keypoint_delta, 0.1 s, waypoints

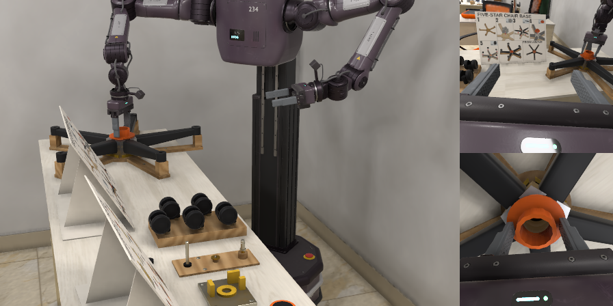R -394 640 2223, 0 100 0, -34 0 -94, 68. L 134 455 1943, -98 15 -11, -11 2 99, 110. Base. Camera 735, 0 31 95, 100 0 0

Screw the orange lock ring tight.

R500500500495499484506499517 L500500500 B500499500
